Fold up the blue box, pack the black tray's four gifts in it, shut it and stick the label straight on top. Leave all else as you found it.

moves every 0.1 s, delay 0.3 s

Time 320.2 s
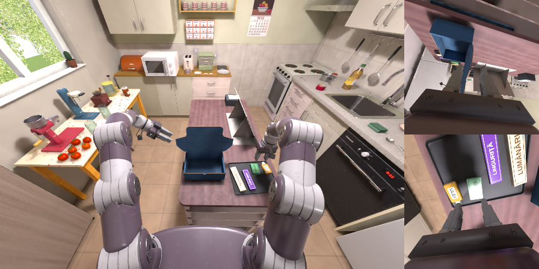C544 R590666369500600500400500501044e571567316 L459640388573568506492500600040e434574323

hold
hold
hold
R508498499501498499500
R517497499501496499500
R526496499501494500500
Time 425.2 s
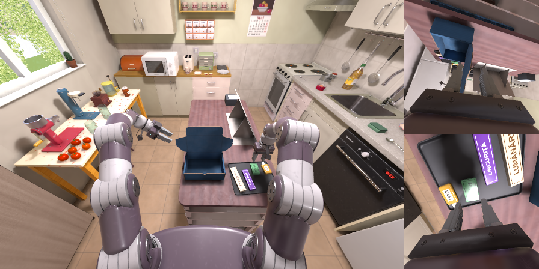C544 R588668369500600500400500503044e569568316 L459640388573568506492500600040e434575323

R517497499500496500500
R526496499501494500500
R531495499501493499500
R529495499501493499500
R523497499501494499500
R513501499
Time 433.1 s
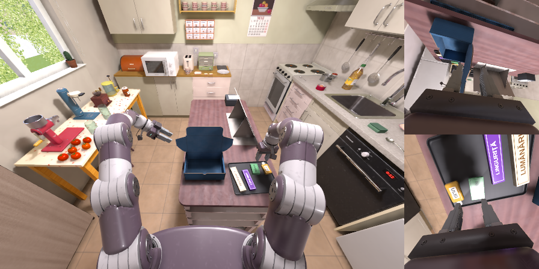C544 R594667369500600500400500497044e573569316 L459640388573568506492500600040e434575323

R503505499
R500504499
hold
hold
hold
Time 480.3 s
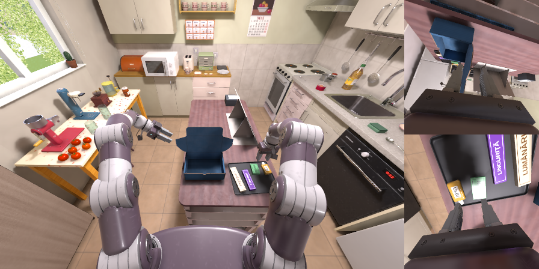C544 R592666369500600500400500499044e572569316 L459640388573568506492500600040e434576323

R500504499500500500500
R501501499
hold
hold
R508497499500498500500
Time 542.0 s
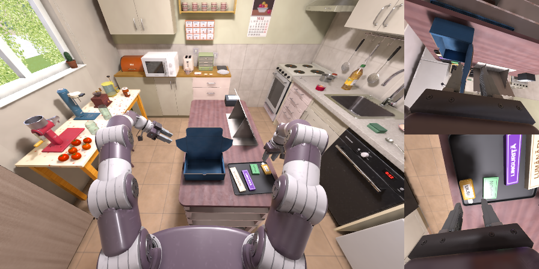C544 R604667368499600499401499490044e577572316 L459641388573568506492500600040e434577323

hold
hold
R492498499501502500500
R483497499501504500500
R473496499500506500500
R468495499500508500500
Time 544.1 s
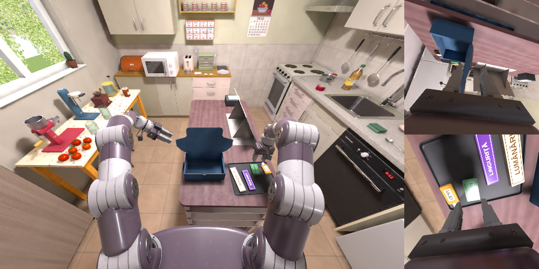C544 R589669369500600500400500502044e570569316 L459641388573568506492500600040e434577323

R523497499501495499500
R512502498
R504505499
R500504499
R499501499500500500500
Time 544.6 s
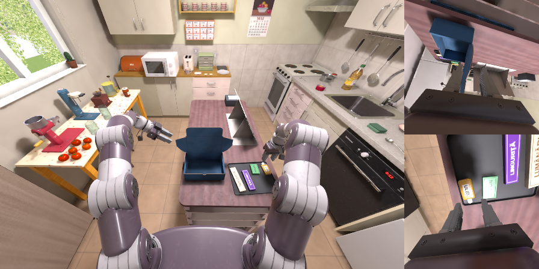C544 R603667369500600501400500491044e577571315 L459641388573568506492500600040e434577323

hold
hold
R492498498500501500500
R482497499500503500500
R472495499499506500500
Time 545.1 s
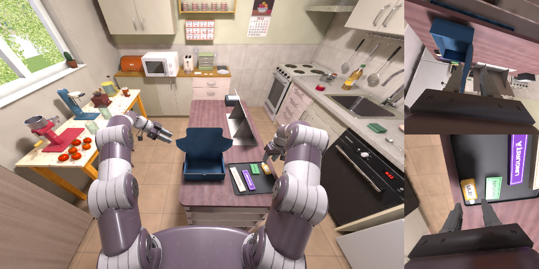C544 R604669369501600501400501490044e578572316 L459641388573568506492500600040e434577323

R468494499499507501500
R470495499499507501500
R477497499499505501500
R487502499500503501500
R496505499
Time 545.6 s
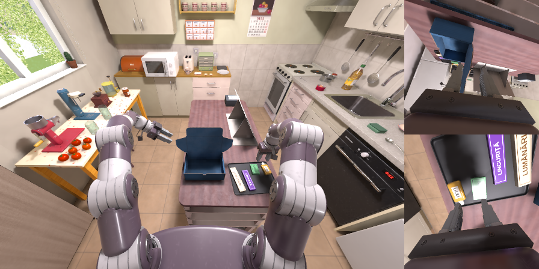C544 R592667369500600500400500499044e572569316 L459641388573568506492500600040e434577323

R500504499500500500500
hold
hold
hold
R508498499500498500500
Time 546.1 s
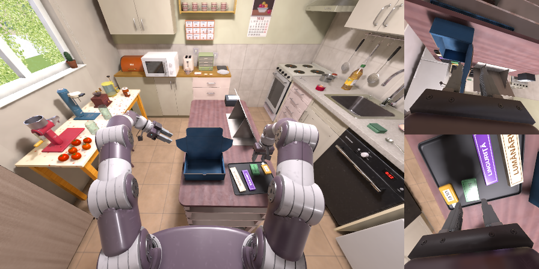C544 R588669369500600500400500503044e569569316 L459641388573568506492500600040e434577323

R517497499501496500500
R527497499501494500500
R532496499501492499500
R530496499501493499500
R523496499501495499500
R512501499500497500500
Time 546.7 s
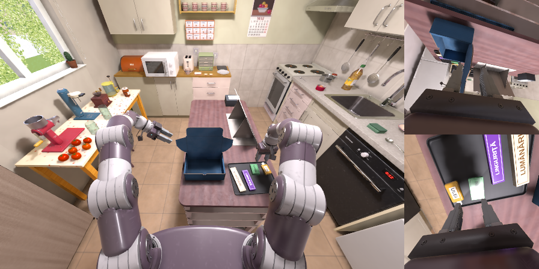C544 R594668369500600500400500497044e573570316 L459641388573568506492500600040e434577323

R503505499
R500504499
hold
R500500499
hold
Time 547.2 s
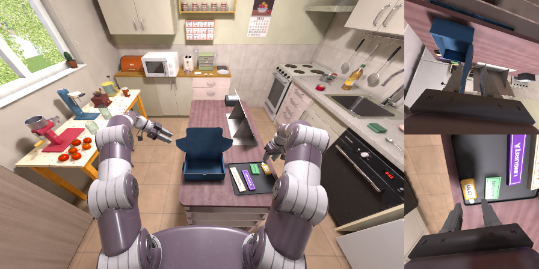C544 R604668369500600501401500489044e578572316 L459641388573568506492500600040e434577323

R498499499
R491498499500502500500
R483497499500504500500
R474496499500506500500
R469495499499508500500
R470495499499507501500
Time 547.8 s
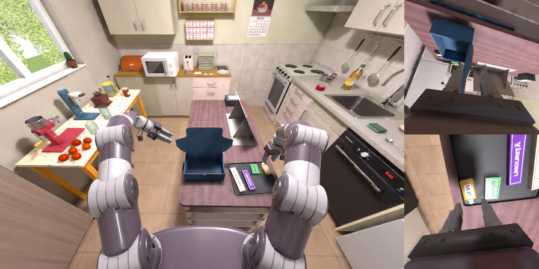C544 R603669369500600501400500490044e577572316 L459641388573568506492500600040e434577323

R477496499499505501500
R487502499
R496506499500501500500
hold
hold
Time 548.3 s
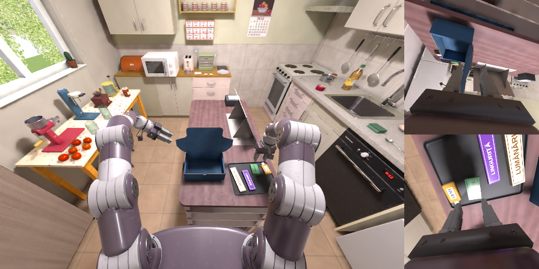C544 R589667369500600500400500502044e570568316 L459641388573568506492500600040e435577323

R500499499
hold
R501499499
R508498499500498500500
R517497499501496500500
R526496498501494500500
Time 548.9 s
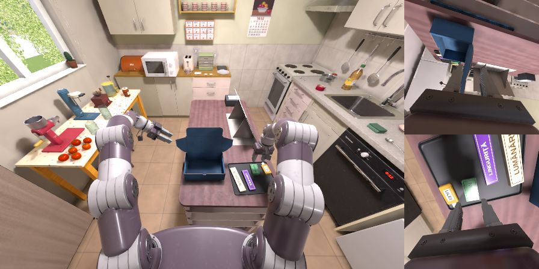C544 R588669369500600500400500503044e569569317 L459641388573568506492500600040e434577323

R531496498501493500500
R529496499501493499500
R523497499501494499500
R513501499
R504505499
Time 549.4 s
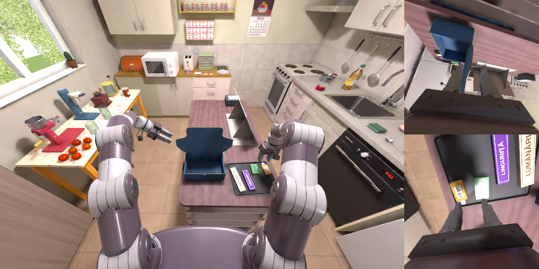C544 R598668369500600501400500494044e575570316 L459641388573568506492500600040e434577323

R500504499
hold
hold
hold
R491498499500502500500
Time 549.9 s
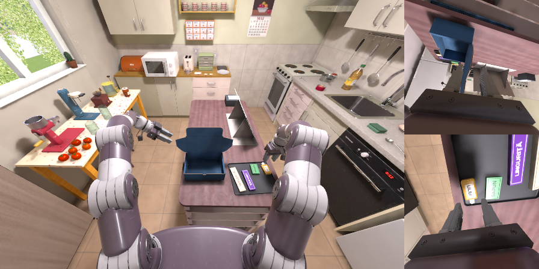C544 R604669369500600501401501489044e578572316 L459641388573568506492500600040e434577323

R482497499499504500500
R473496499499506500500
R468495499499508501500
R470495499500507501500
R477497499500505501500
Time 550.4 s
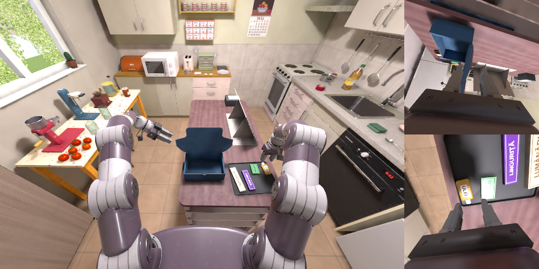C544 R599668369501600501400501493044e576571316 L459641388573568506492500600040e434577323

R487501498
R496505498499501500500
R500505499
hold
hold
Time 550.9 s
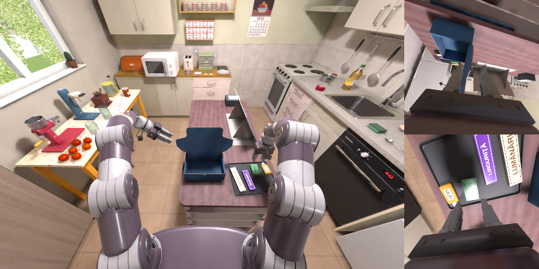C544 R588668369500600500400500502044e569568316 L459641388573568506492500600040e434577323

hold
R508497499501498500500
R517496499501496500500
R526496499501494500500
R531496499501493500500
R530496499501493499500
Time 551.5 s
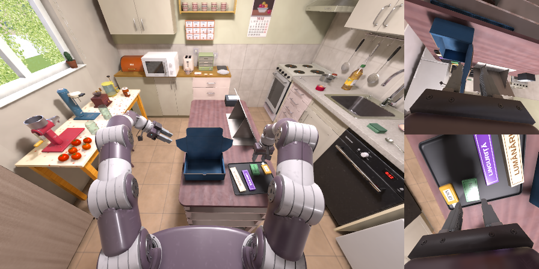C544 R589669369500600500400500501044e570569316 L459641388573568506492500600040e435577323

R523496499501494499500
R512501499
R503505499
R500504499
hold
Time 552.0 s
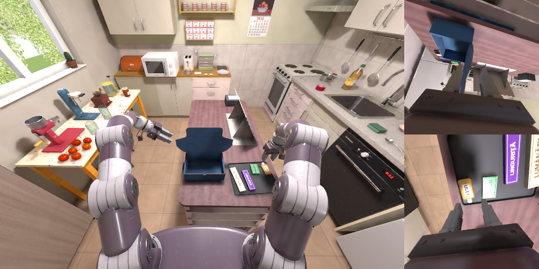C544 R603667369500600501401500490044e577571315 L459641388573568506492500600040e434577323

hold
hold
R492498499500502500500
R483497499499504500500
R473496499499506500500
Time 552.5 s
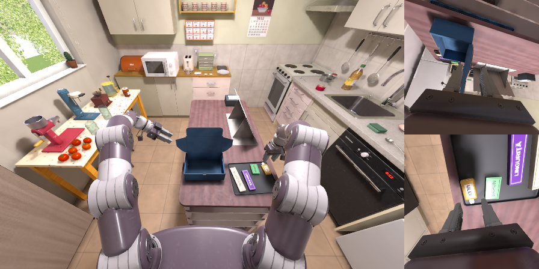C544 R604669369501600501401501489044e578572316 L459641388573568506492500600040e434577323

R468496498499507501500
R471496499499507501500
R478497499499506501500
R488501499
R496505499
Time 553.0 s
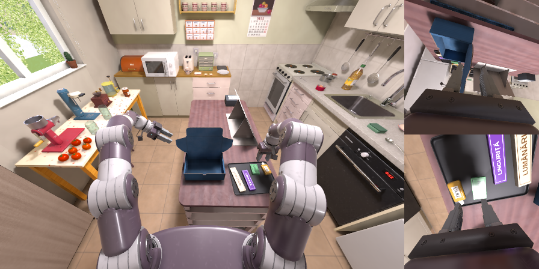C544 R593667369500600500400500499044e572569316 L459641388573568506492500600040e434577323

R500505499
R500501499
hold
hold
R508498499501498500500
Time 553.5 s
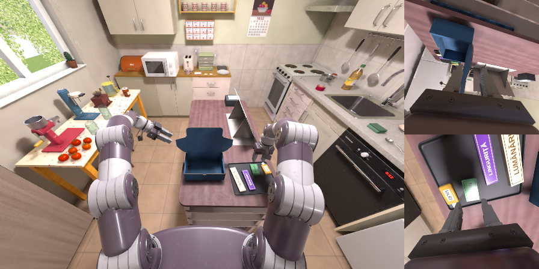C544 R588669369500600499400500503044e569569316 L459641388573568506492500600040e434577323

R517497499501496500500
R526496498500494500500
R531496498500492500500
R529496499500493500500
R522497499500495499500
R512502498500497499500
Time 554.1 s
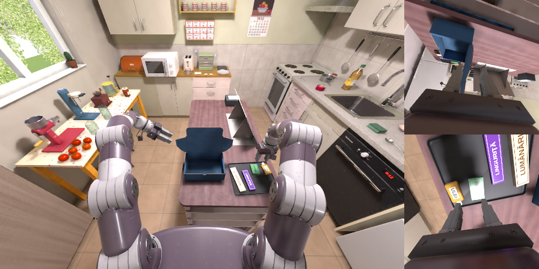C544 R594668369499600500400499497044e573570316 L459641388573568506492500600040e434577323

R503505499
R500504499
hold
hold
hold
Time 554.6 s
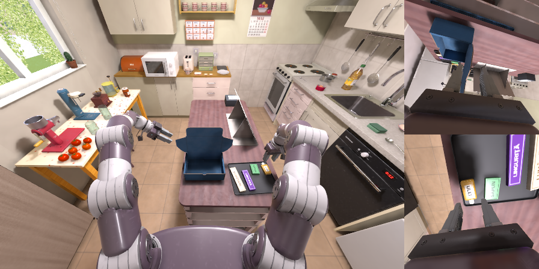C544 R604668368500600500401500489044e578573316 L459641388573568506492500600040e434577323

R491498499500502500500
R482497499500504500500
R474496499500506500500
R470495500500508500500
R471495499500507500500
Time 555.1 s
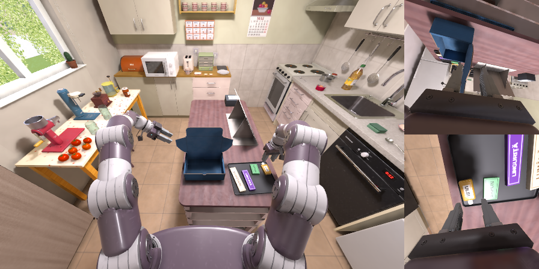C544 R602669368500600500400500491044e577572316 L459641388573568506492500600040e434577323

R477497499500505500500
R488501499500503501500
R496505499
R500505499
hold
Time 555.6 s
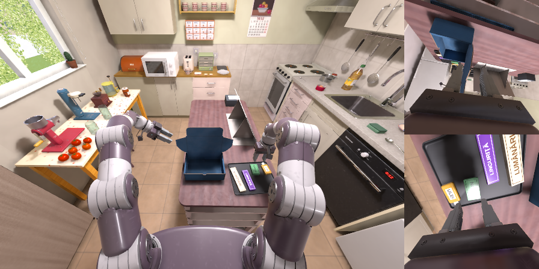C544 R588667369501600500400501502044e570568316 L459641388573568506492500600040e435577323

hold
hold
R508498499500498500500
R517497499500496500500
R526496499500494500500
R530495499501492500500
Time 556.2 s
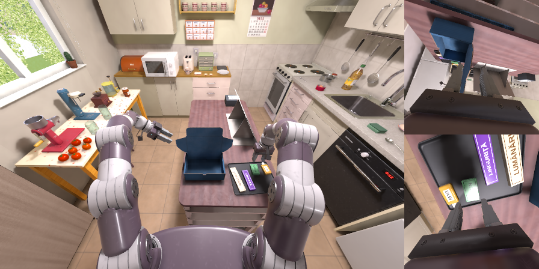C544 R588669369500600500400500503044e570569316 L459641388573568506492500600040e434577323

R528495498501493499500
R522496499500495499500
R512501499500497500500
R504505499
R500505498
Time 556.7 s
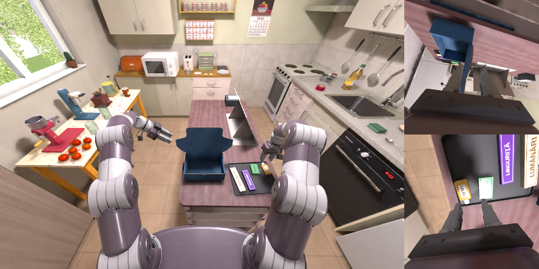C544 R601667369500600500400500492044e576571316 L459641388573568506492500600040e434577323

hold
hold
hold
R492498499500502500500
R483497499500504500500
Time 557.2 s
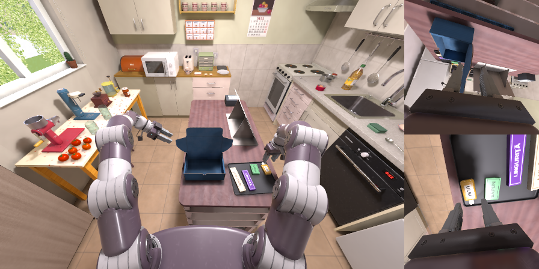C544 R604669368499600500401499489044e578573316 L459641388573568506492500600040e434577323

R473496499500506499500
R468495500500508500500
R471495499500507500500
R478497499500505500500
R488501499500503501500
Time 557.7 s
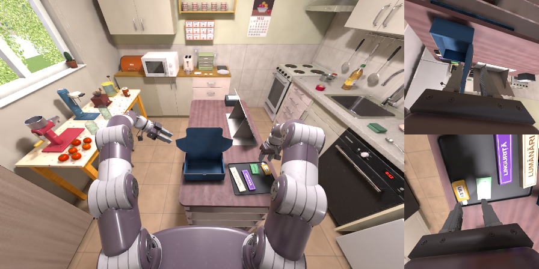C544 R596668369500600500400500496044e574570316 L459641388573568506492500600040e434577323

R496505499
R500505499
R500502499500500500500
hold
hold
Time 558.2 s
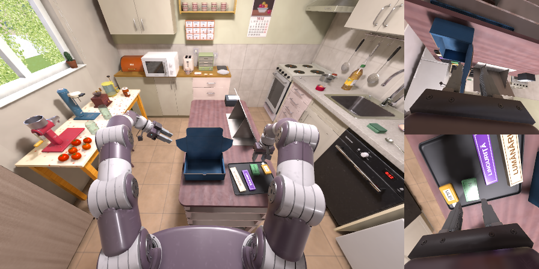C544 R588668369500600500400500503044e569569316 L459641388573568506492500600040e434577323

R508498499500498500500
R517497499500496500500
R526496499500494500500
R531495499500492500500
R529495499500493500500
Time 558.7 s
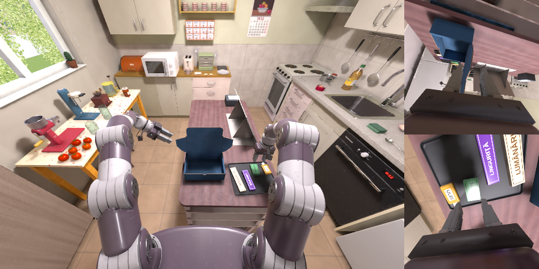C544 R590669369500600500400500501044e570569316 L459641388573568506492500600040e435577323

R522497499501495499500
R512501499501497499500
R503505499
hold
R499501499
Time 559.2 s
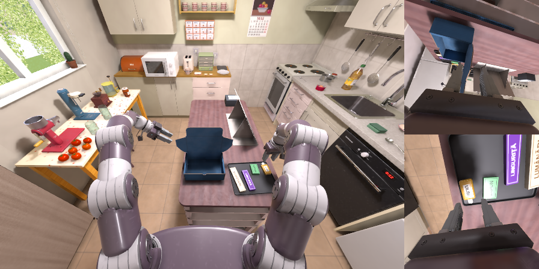C544 R603667368500600500401500490044e577572316 L459641388573568506492500600040e434577323

hold
hold
R492498499500502500500
R483497499500504500500
R474496499500506500500
R469495499500508500500
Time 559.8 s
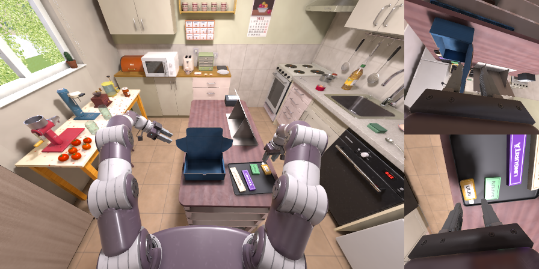C544 R604669369500600500401500489044e578573316 L459641388573568506492500600040e434577323

R471496499500507500500
R477497499500505501500
R488501499500503501500
R496506499
R500505499
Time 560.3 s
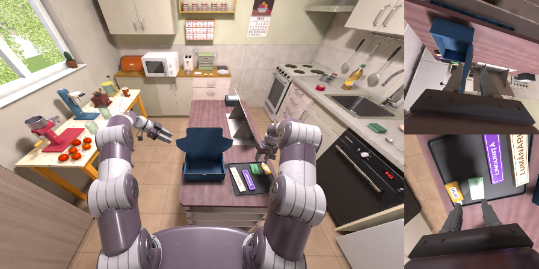C544 R591667369501600500400501500044e571569316 L459641388573568506492500600040e434577323

hold
hold
hold
R508498498500498500500
R517497499500496500500
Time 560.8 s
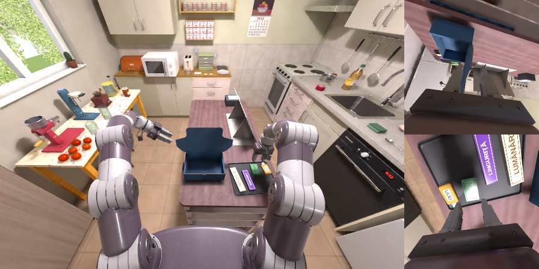C544 R588669369500600500400500503044e569569316 L459641388573568506492500600040e434577323

R526496499500494500500
R531495499500492500500
R529496498500493500500
R523497498500495499500
R512501499500497499500
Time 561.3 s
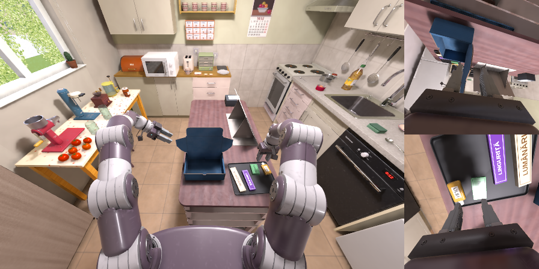C544 R596668369500600500400500496044e573570316 L459641388573568506492500600040e434577323

R503504499
R500504499
hold
hold
hold
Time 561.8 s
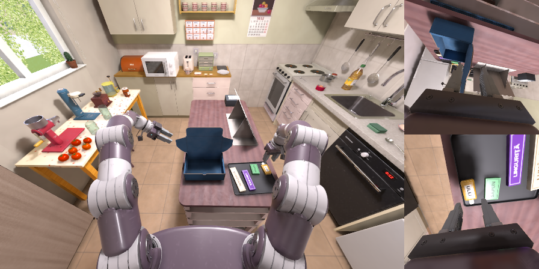C544 R604669368500600499401500489044e578573316 L459641388573568506492500600040e434577323

R491498499500502500500
R482497499500504500500
R474496499500506500500
R469495500500508500500
R471496499500507500500
R477497499500505501500
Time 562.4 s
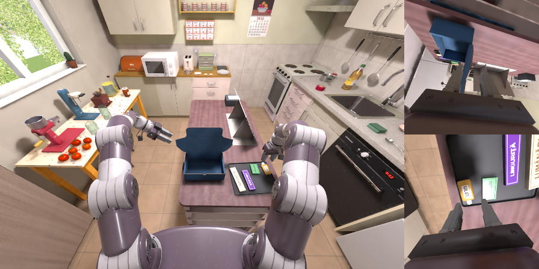C544 R600669368500600499400500492044e576572316 L459641388573568506492500600040e434577323

R488501500500503501500
R496505499
R500505499
hold
hold
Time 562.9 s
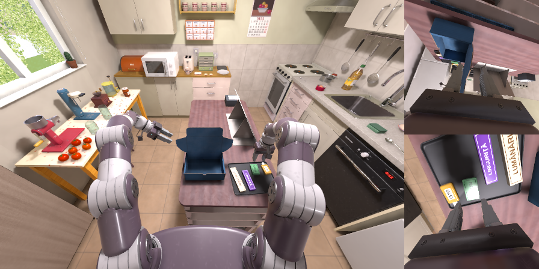C544 R588667369500600499400500503044e570569316 L459641388573568506492500600040e435577323

hold
R508498498501498500500
R517497498501496500500
R526495499500494500500
R531495499500492500500
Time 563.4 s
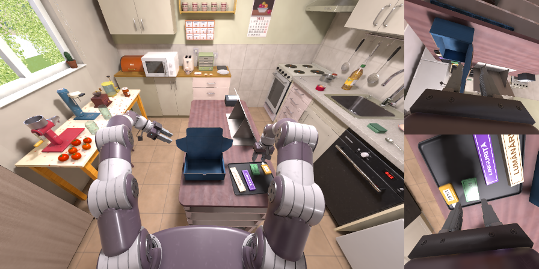C544 R588669369500600499400500502044e570569316 L459641388573568506492500600040e434577323

R529496499500493500500
R522497499500494499500
R512501498
R503504499
R500504499
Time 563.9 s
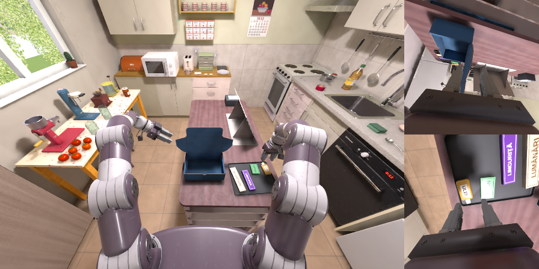C544 R602667369499600500400499491044e576571316 L459641388573568506492500600040e434577323

hold
hold
hold
R491498499500502500500
R482497499500504500500
R474496499500506500500
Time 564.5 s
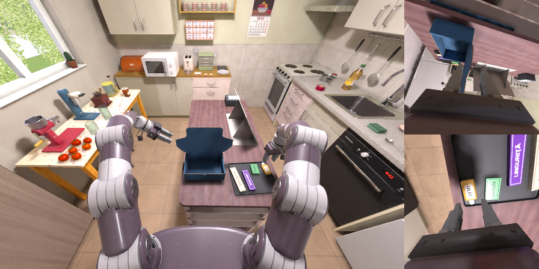C544 R604669368500600500401500489044e578573316 L459641388573568506492500600040e434577323

R469495499500508500500
R471495499500507500500
R477497499500505501500
R488502499500503501500
R496506499
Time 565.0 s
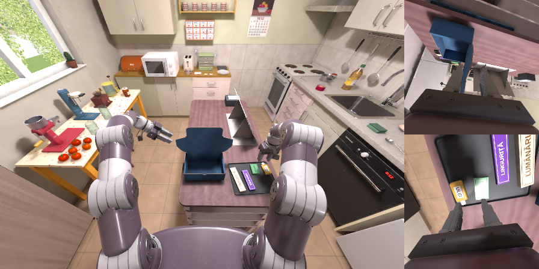C544 R594668369500600500400500498044e572570316 L459641388573568506492500600040e434577323

hold
R500501499
hold
hold
R508498499501498500500
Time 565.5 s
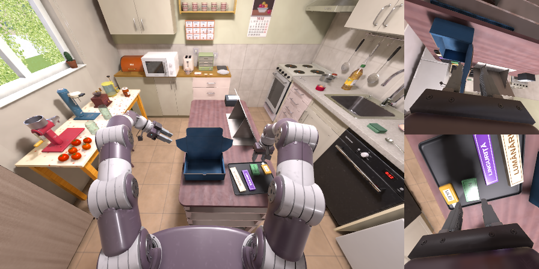C544 R588669369500600499400500503044e569569316 L459641388573568506492500600040e434577323

R517497499501496500500
R527496499501494499500
R531496499501492499500
R529496499501493499500
R523497499501495499500
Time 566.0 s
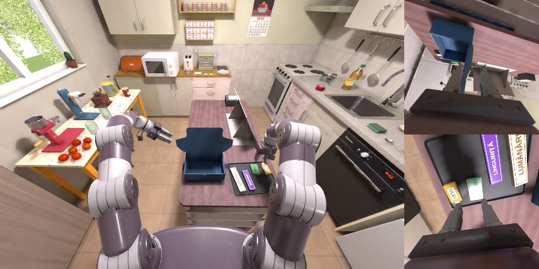C544 R593668369500600500400500499044e571570316 L459641388573568506492500600040e434577323

R512501499500497500500
R503505499500499500500
R500504499
hold
hold
